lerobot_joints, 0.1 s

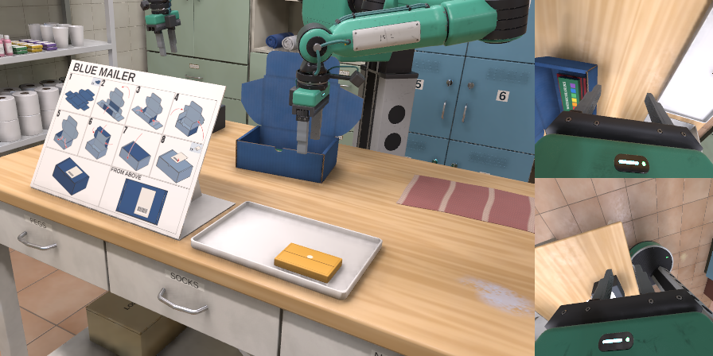R joints 102 39 -108 94 -75 85 104, 594 -207 211, -14 -1 -99, -78 -62 12, 40. L joints 100 97 -111 114 87 -81 -23, 390 551 133, -4 -4 -100, 64 76 -5, 81. Torso joints 663. Base. Camera 799 1490 468, -30 -87 -39, -95 30 4
{"right_j1.pos": 102.2, "right_j2.pos": 38.7, "right_j3.pos": -108.1, "right_j4.pos": 94.4, "right_j5.pos": -75.0, "right_j6.pos": 84.6, "right_j7.pos": 104.1, "right_grip.pos": 37, "left_j1.pos": 99.7, "left_j2.pos": 96.8, "left_j3.pos": -111.5, "left_j4.pos": 113.7, "left_j5.pos": 86.9, "left_j6.pos": -80.9, "left_j7.pos": -22.8, "left_grip.pos": 74, "t1.pos": 663.5, "forward.pos": 0.0, "left.pos": 0.0, "turn_left.pos": 0.0}

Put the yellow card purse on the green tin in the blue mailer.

{"right_j1.pos": 102.2, "right_j2.pos": 38.7, "right_j3.pos": -108.1, "right_j4.pos": 94.3, "right_j5.pos": -75.0, "right_j6.pos": 84.6, "right_j7.pos": 104.1, "right_grip.pos": 37, "left_j1.pos": 99.6, "left_j2.pos": 94.3, "left_j3.pos": -112.4, "left_j4.pos": 101.6, "left_j5.pos": 88.1, "left_j6.pos": -79.2, "left_j7.pos": -34.4, "left_grip.pos": 74, "t1.pos": 663.3, "forward.pos": 0.0, "left.pos": 0.1, "turn_left.pos": 0.0}
